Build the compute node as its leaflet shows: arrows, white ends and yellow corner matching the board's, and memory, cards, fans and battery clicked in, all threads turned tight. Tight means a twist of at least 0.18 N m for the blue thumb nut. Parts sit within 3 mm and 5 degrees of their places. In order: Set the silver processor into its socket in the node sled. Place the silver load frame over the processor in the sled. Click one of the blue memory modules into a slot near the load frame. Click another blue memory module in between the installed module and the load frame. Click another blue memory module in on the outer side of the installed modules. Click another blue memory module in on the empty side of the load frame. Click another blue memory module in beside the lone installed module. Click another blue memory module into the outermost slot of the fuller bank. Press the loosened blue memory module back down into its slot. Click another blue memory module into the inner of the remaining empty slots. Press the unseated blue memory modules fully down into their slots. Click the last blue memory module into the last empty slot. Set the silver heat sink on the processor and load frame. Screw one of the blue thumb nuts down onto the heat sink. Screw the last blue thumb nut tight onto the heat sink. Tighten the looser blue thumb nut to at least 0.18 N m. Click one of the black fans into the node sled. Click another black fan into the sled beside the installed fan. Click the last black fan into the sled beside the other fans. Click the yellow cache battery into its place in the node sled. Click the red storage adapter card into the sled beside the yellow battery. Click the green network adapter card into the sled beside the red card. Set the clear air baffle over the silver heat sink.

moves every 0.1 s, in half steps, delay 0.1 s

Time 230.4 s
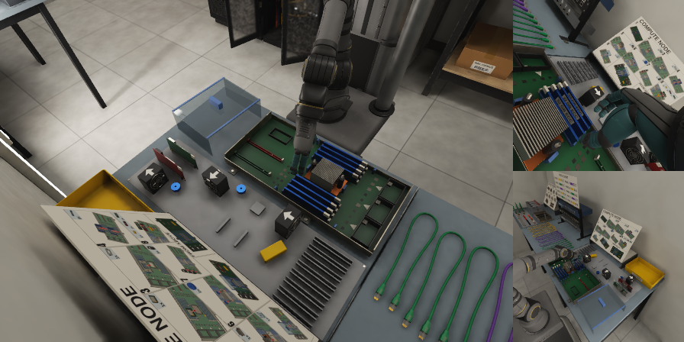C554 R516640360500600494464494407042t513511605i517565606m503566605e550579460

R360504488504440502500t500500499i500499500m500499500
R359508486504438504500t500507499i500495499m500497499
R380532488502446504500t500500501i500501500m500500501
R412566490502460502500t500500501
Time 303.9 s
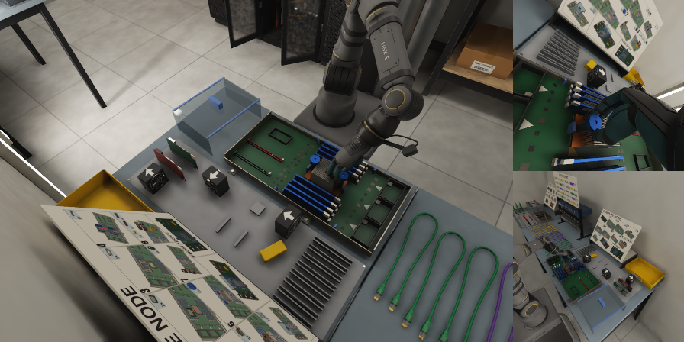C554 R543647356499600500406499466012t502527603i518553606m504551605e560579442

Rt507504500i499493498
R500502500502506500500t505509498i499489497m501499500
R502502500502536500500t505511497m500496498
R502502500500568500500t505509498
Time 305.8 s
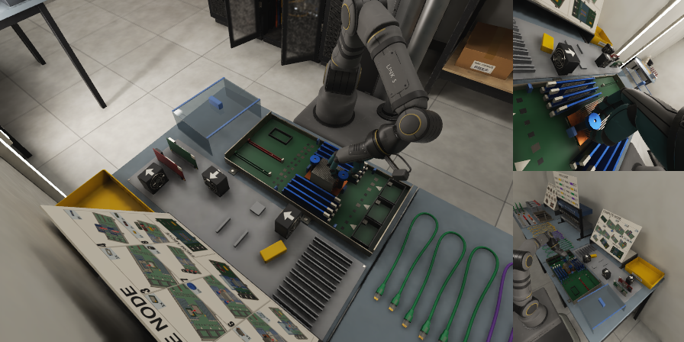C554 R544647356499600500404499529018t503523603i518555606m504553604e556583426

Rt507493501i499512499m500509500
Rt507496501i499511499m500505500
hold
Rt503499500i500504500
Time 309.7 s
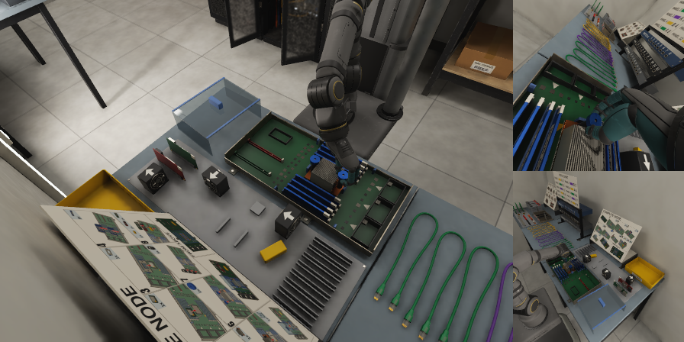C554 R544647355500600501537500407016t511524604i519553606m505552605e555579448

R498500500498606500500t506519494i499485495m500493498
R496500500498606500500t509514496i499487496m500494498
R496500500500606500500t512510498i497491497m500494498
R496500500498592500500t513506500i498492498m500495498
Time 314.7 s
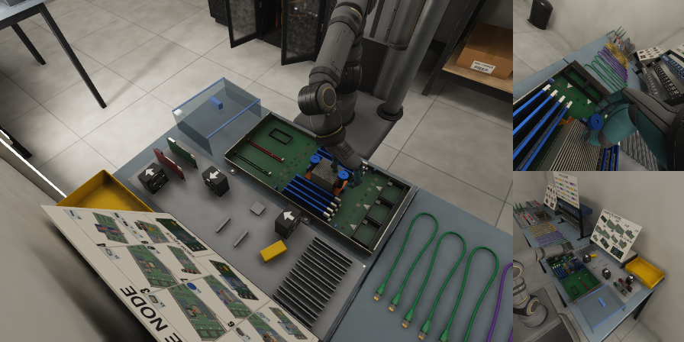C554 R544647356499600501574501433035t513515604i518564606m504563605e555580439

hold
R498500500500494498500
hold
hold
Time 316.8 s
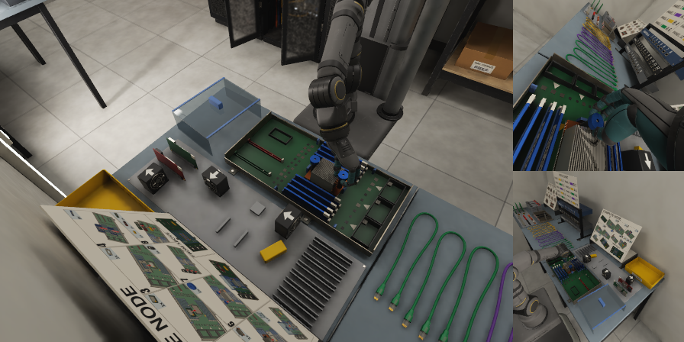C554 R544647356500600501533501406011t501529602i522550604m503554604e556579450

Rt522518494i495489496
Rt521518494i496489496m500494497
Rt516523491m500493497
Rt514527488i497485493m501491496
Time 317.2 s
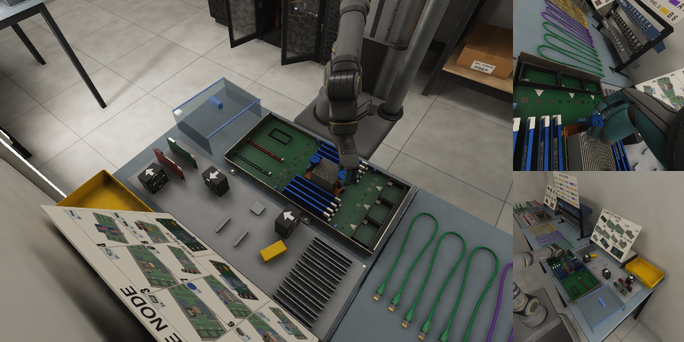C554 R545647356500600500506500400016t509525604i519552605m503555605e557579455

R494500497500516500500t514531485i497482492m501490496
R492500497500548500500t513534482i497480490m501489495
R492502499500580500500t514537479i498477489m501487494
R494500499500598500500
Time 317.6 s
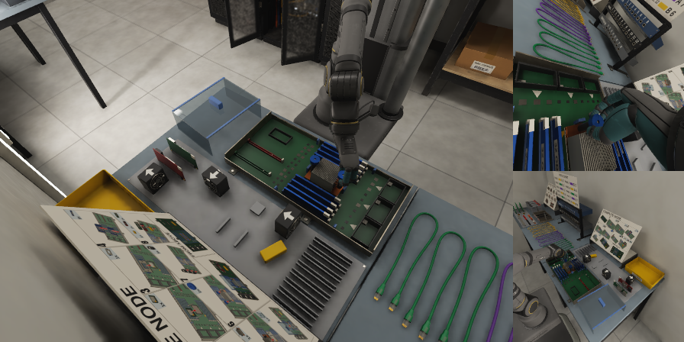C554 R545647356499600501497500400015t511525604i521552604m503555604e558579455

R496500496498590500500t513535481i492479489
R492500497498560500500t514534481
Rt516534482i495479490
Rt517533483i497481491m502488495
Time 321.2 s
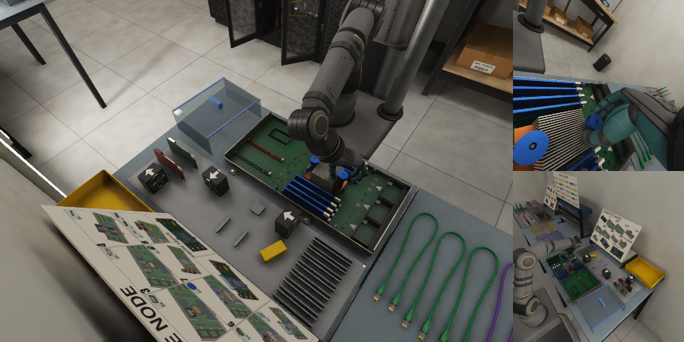C554 R544647355500600500600500493033t512517605i518563606m504562605e555585421

Rt502515497i500491498m500496499
Rt504532488i499482493m500492496
Rt506543475i499472485m500487493
Rt507544473i499470484m500486494
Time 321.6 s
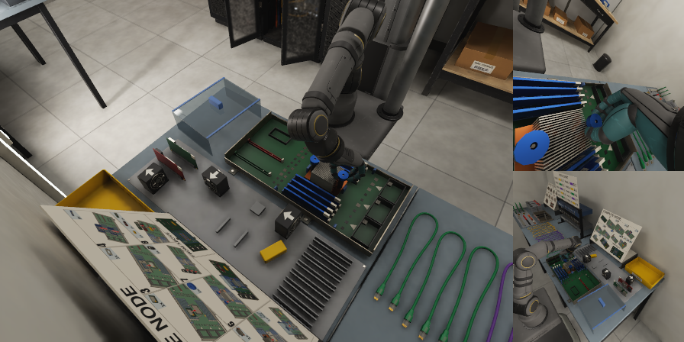C554 R544647356499600500600501492019t513523604i517555605m504554604e555585421

Rt507544472i499469483m501486494
R502500498500508498500
R502500498500544500500i498470484
R502500498500582500500t507540475i498472485m501487494
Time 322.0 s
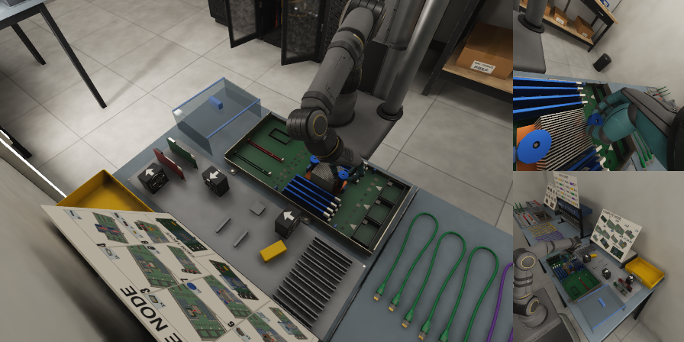C554 R544647356500600500600500491015t512525604i519554605m503553604e555585422

R502500498500610500500t507537479i498475488m501488495
R500500496500618500500t509534483i498479491m501489496
R498500496500620500500t512530486i498482492m501491496
R498498496498610500500t515527489i501483494m500492497
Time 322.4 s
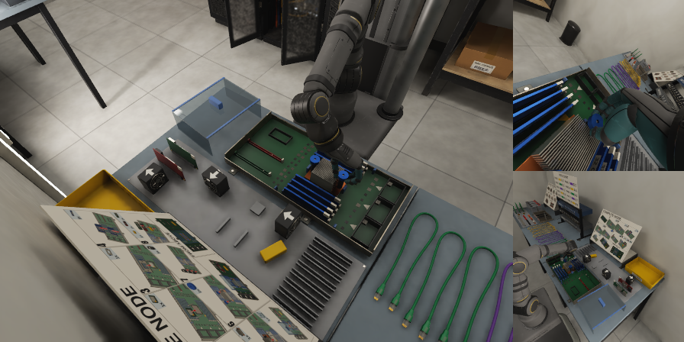C554 R544647356499600501580501440015t504526603i516553605m504554604e555580436

R494498497498576498500t519525490i502485494
R494498497498538498500t521523492i500487495
Rt522521492m500493497
Rt519520493i499484494m500497499
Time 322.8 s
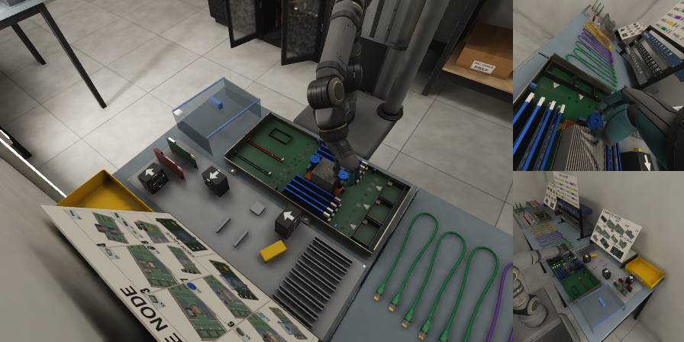C554 R544647355500600500541500409011t503529602i518553605m504551603e555579448

Rt518520492
Rt513514496i499488496m500499500
Rt504504499i499496499m500499500
Rt500499500i499500500m500501500
Rt500499500i500501500
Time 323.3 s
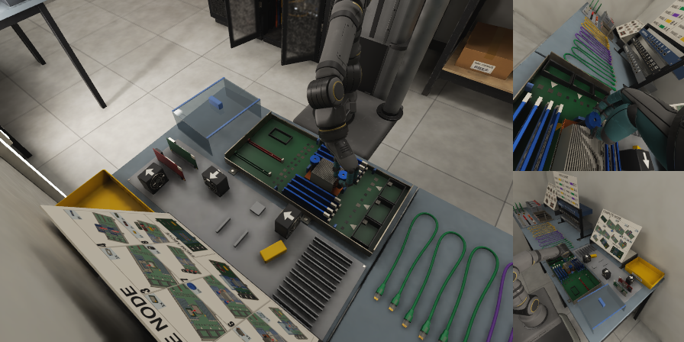C554 R543647355500600500540500408012t504528602i519554605m504550604e555579448

Rt502498500i500502500m500502500
Rt502498500i500503500m500502500
R502498502500500500500t504492501i500506500m500507500
Rt509489502i500507500m500512501
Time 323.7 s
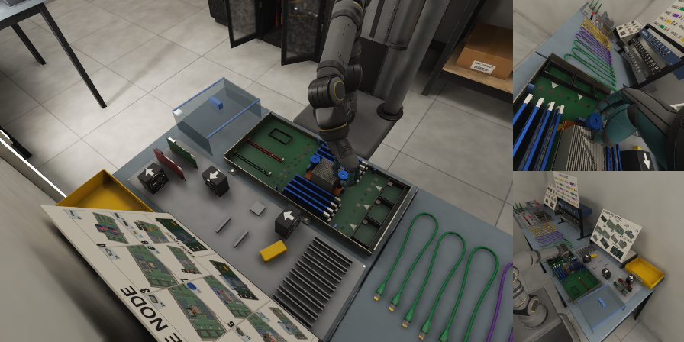C554 R544647355500600500540500408018t502525602i519557605m503553604e555579449

Rt511489502i499505500m500509501
Rt507495501
hold
Rt502500500
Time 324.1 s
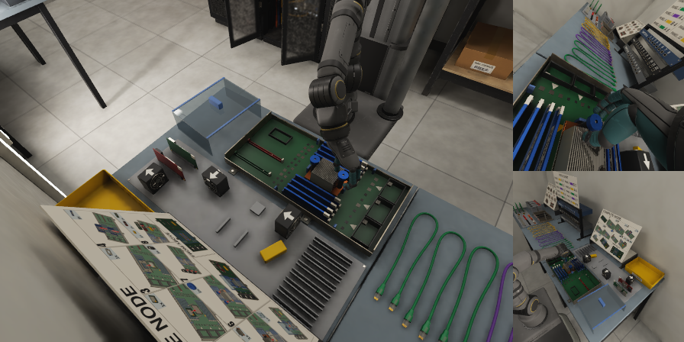C554 R544647355500600500540500408036t513514604i518563605m503563605e555579449

hold
hold
hold
Rt501501501
hold
hold
R498498500t500501500
hold
hold
Rt499500500
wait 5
Rt500504500i500497500m500498501
Rt500510500i500492500m500493501
R498500500502500500500t500504499i500493500
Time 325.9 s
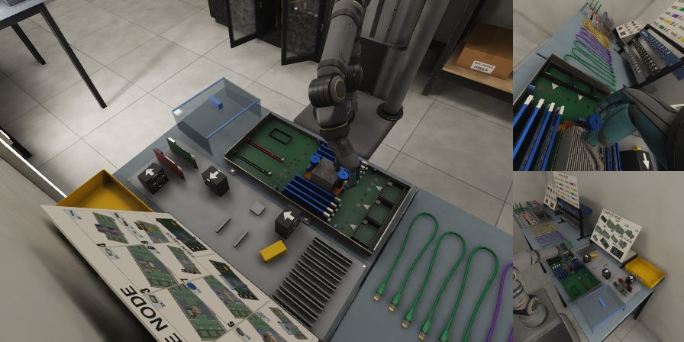C554 R544647355500600500540500408034t513516605i518562605m503563605e555579449

Rt501514496i500492498m500495498
Rt503529488i499483494m500492496
R498498500500506500500t505540478i499475488m500488494
R500498500500538500500t506541475i499473486m501489495
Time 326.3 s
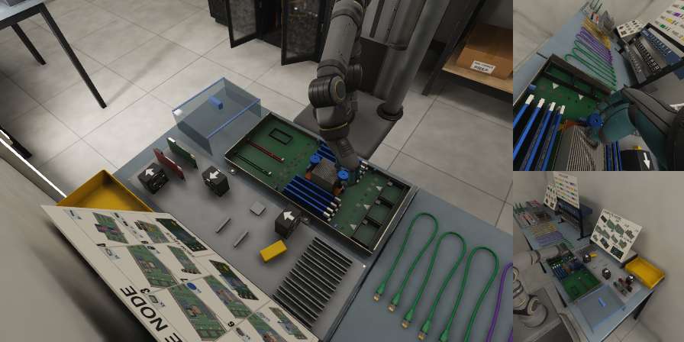C554 R544647356500600501540501408018t513524604i517555605m503555604e555579449

R500498498500576502500t507542474i499472486
R500498498500600502500
R498498498498608502500t511540474m500488495
R496498498498608500500
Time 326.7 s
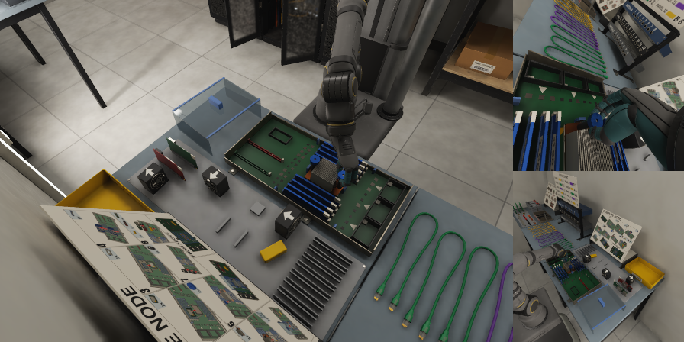C554 R544647356500600502505502400015t505527603i519553604m505555603e557579454

R492498499498608500500t518538476i497476487m499486494
R492496501498588502500t522536478i497478488
R490494501498556502500t519534482i496479490m500487496
R490494501t520533483m501486495
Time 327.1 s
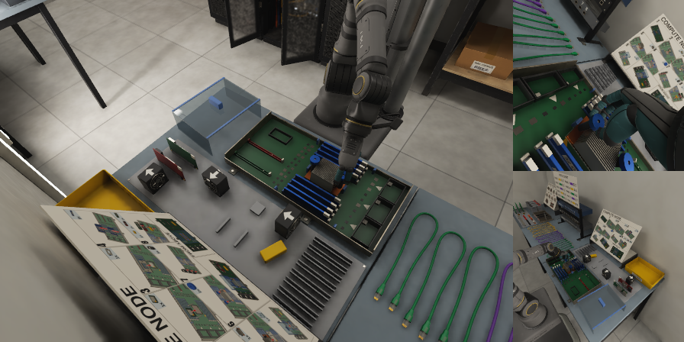C554 R545647355500600500447500415008t497532599i521549603m503555603e563579454

Rt520529487i496481492m501486496
Rt521521492i496484493m501487496
Rt520515497i496488496m501489497
R489498505504518500500t520510500i497491497m501491497
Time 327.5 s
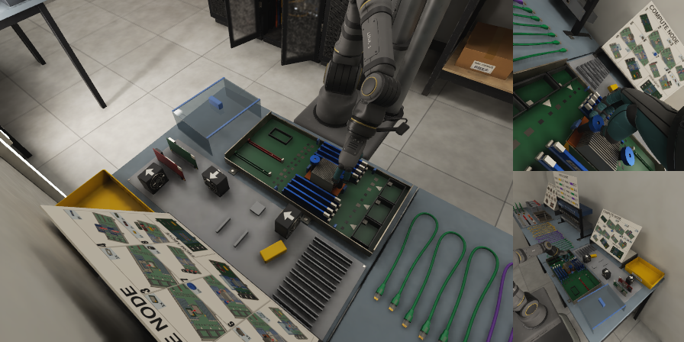C554 R545647355500600499439499421001t493537597i520548604m503555605e563579453

R489500507504546500500t520504503i498495499m501493498
R489500507504572500500t521502504i498497499m500494499
R497502506502584500500t518500503i498496498m500496499
R502502502502570502500t514499503i498495498m500499500
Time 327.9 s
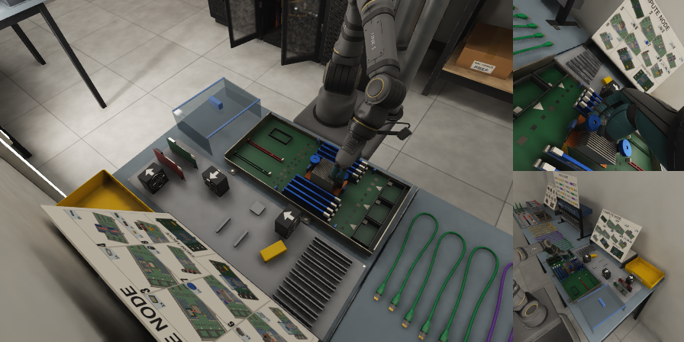C554 R543646355500600500423500436003t498536600i519553606m504551605e563578450

R506504497500542500500t512496503i499496499m500501500
Rt512494503i500497499
Ri500498499m500501500
Rt512493504
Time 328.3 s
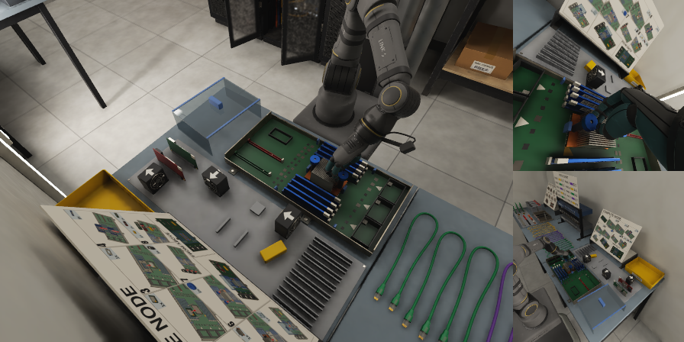C554 R542646356499600500407499463000t501538600i518551605m504550605e561579444

R509504495502500500500i500498500
hold
Rt512492504i500498500
R509504495
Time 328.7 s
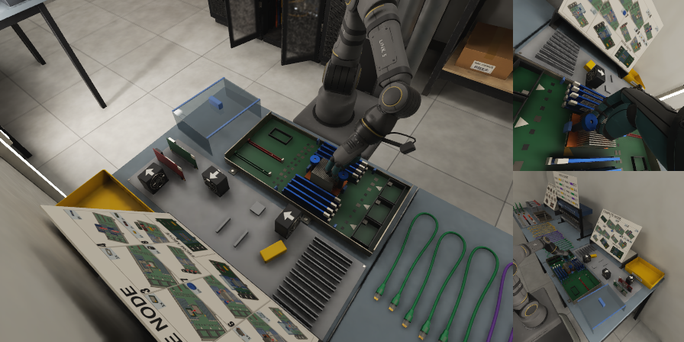C554 R542646356499600500407499463000t501538600i518552606m504551605e561579443

Rt510491504i500500499m500502501
Rt509486504i500504500m500506501
Rt511480504i500510500m500511500
Rt511478504i500511500m500510500
Rt514475505m500507500
Rt516472505
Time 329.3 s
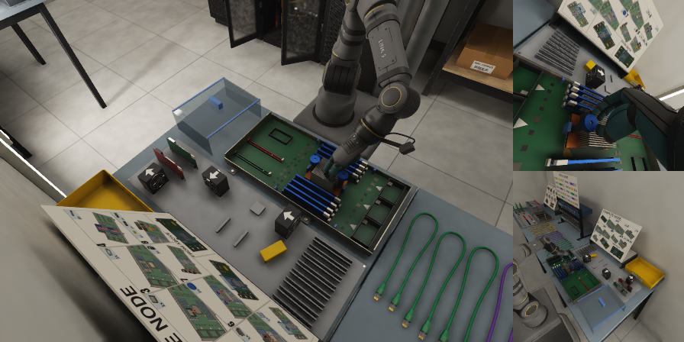C554 R542646356499600500407499463011t501536599i518560606m504560605e561579443

Rt518469505
Rt518467504
Rt519477500
Rt500501500
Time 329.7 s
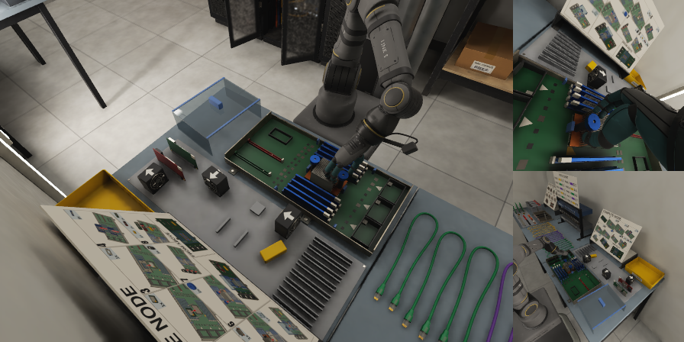C554 R544647355499600500407499463042t515509605i518563605m504563605e561579443

Rt494511501
Rt492513501
hold
hold
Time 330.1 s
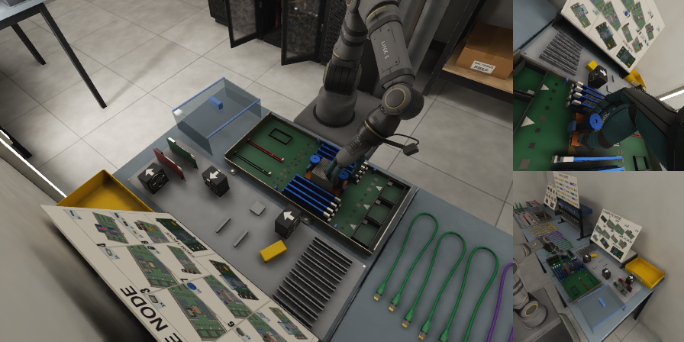C554 R544647355499600500407500463039t515512605i518563605m504563605e561579443

hold
hold
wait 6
R498492500
R498482500
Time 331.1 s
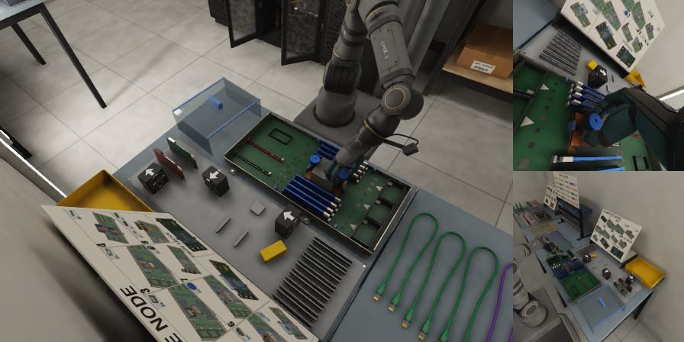C554 R544647355499600501407500463036t513515605i518563605m504563605e561579443

R498472500
R498468500
R498472500
hold
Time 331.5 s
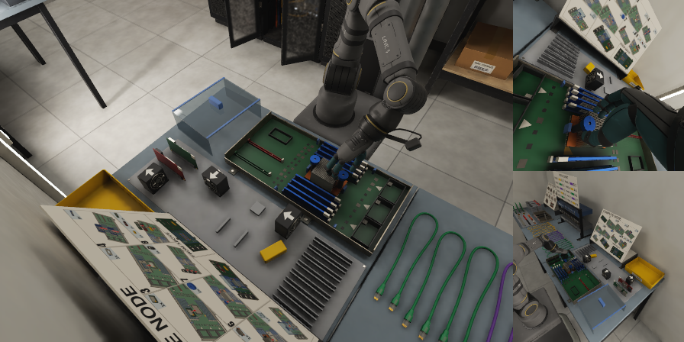C554 R544642356499600501407500463036t513515605i518563605m504563605e561579444

hold
hold
hold
R487488493500496500500t500495500i500506500m500506500
R472480481500490500500t500489500i500511500m500512500
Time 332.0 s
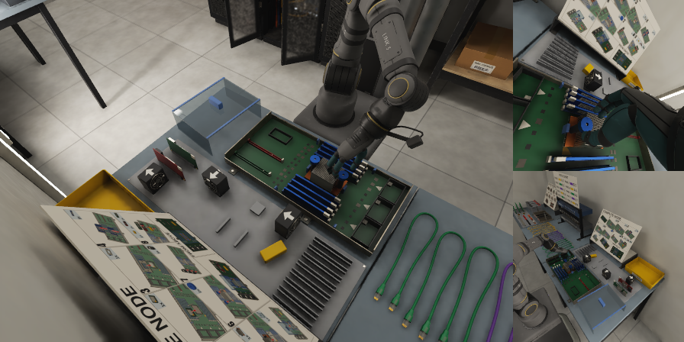C554 R544641355499600501407500463036t513515605i518564605m504563605e561579444

R441486458500478498500t500484500i500516500m500516500
R414500437500466498500t500486500i500513500m500513500
R391512424500456500500
R382514421498452500500
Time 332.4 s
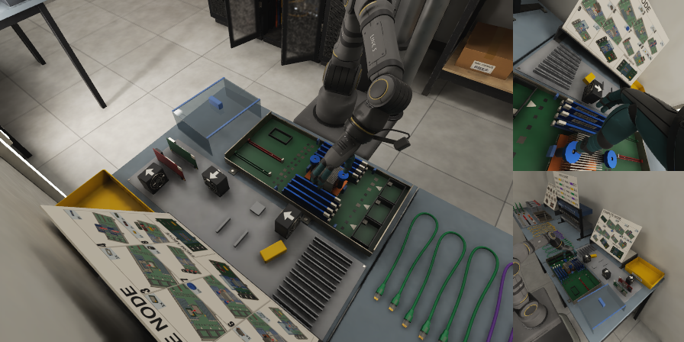C554 R536639349500600501412501453066t513500605i518579606m504578606e559579441

R382516421498454500500
R389516424498456500500
R415522441498466500500e444524452
R446528464498478500500
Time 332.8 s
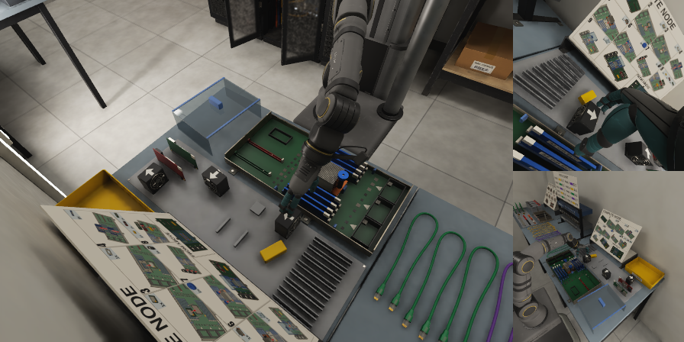C554 R513642334500600501431501428072t513497605i518582605m504581605e550582430

R474522485
hold
hold
hold
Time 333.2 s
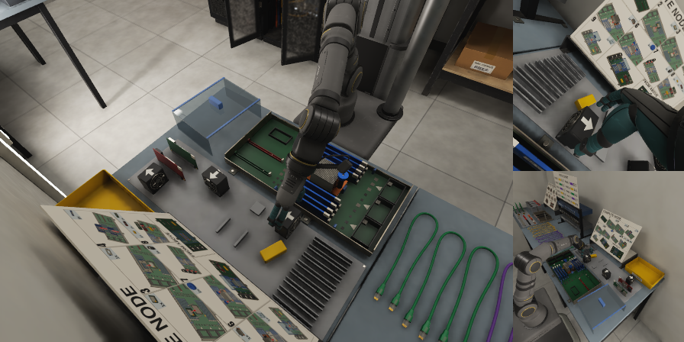C554 R508645331500600501436500423072t513497605i518582605m504581605e545584426

hold
R500516500500498500500
R500532498498494500500
R500542498
R500538500
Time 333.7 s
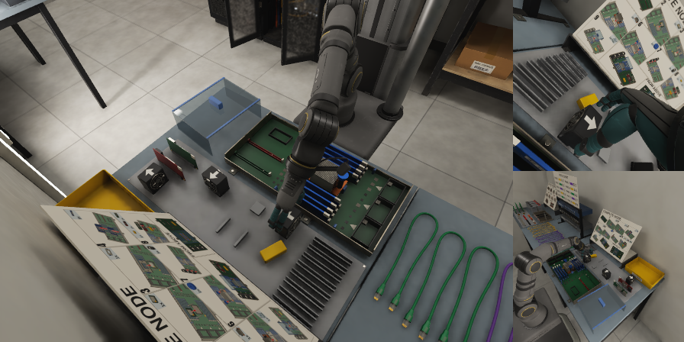C554 R509649331500600500437500422072t513497605i518582605m504581605e545584426

R500524500
hold
hold
hold
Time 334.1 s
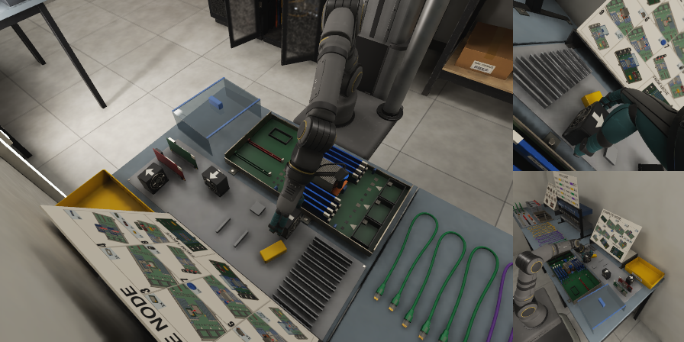C554 R509653330500600500438500422072t513497605i518581605m504581605e544585425

Rt500501500i500498500m500498500
Rt500503500i500496500m500495500
Ri500496500
Rt500503500i500496500m500495500
Rt500503500i500496500m500495500
Ri500496500m500495500
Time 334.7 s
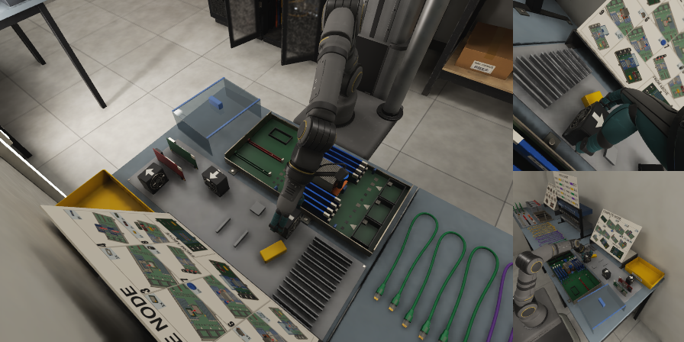C554 R509653330500600500438500422063t513500605i518576605m504576605e544585425

Rt500502500i500496500m500495500
Rt500502500i500496500m500495500
Rt499498500i500496500m500501500
Ri500495500m500501500
Rt500511500i499494500m500496499
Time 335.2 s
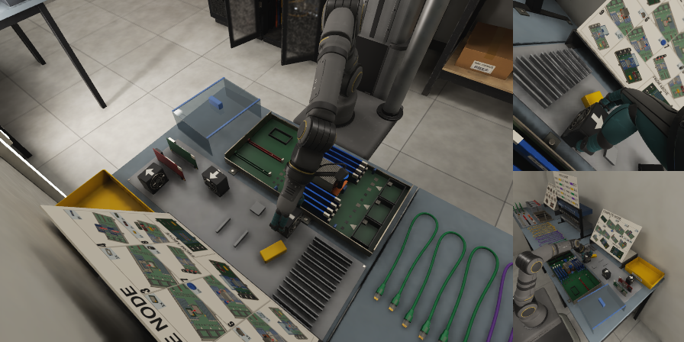C554 R509653330500600500438500422058t513501605i518572605m504571606e544585425

Rt501527498i499487498m500490498
Rt503538494i499480496m500487497
Rt502535495
Rt502535494i500477496m500486497
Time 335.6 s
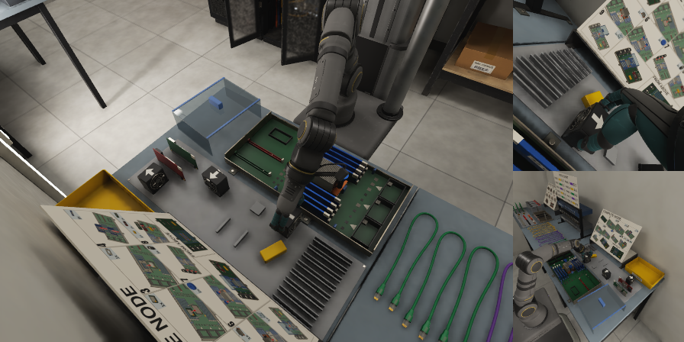C554 R509653330500600500438500422054t513504605i517570605m503571605e544585425

hold
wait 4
R500496502
R498480502
R498456500
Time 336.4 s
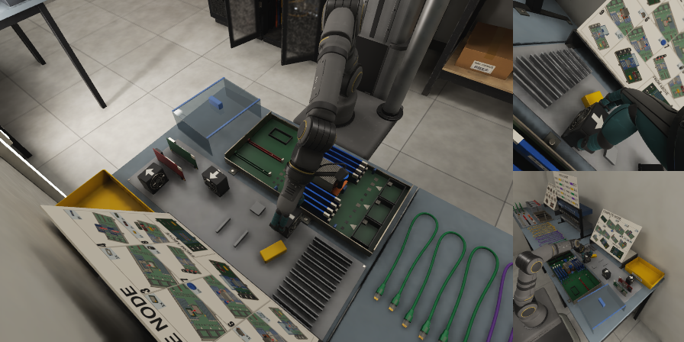C554 R509653331500600500438500422054t513504605i518570605m503570605e544585425

R500424500
R506402501
R529396511
R559406519
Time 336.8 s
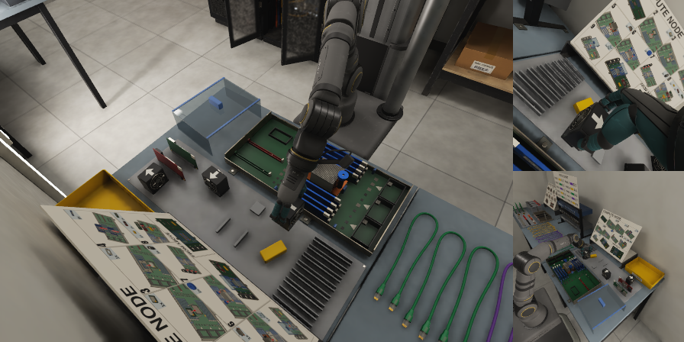C554 R509639331500600500438499422054t513504605i518570605m503570605e545584427

R596432529
R619458537
R634478541502502500500
R640486542
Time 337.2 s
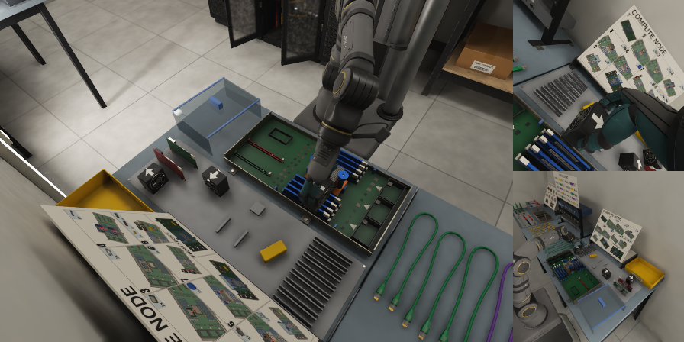C554 R527628336499600499438499422054t513504605i518570605m503570605e553581434

R640488542
R640488542
R638490543
R636494541
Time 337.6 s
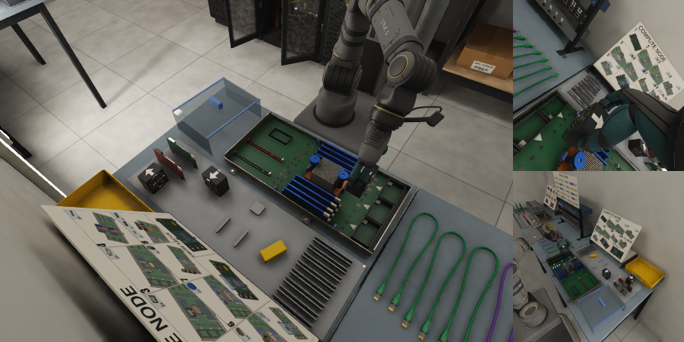C554 R552626343499600500437499422054t513504605i518570605m503570605e560579443

R623516538
R606540532
R573570522502502500500
R542586513
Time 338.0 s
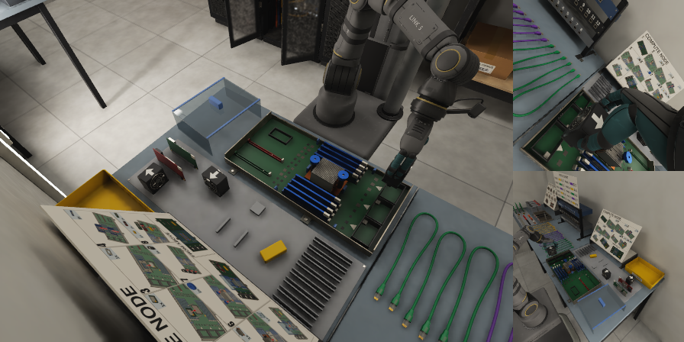C554 R574630349499600500437499423054t513504605i518570605m503570605e563579446

R517584506
R504568502500500498500
R500542500
hold
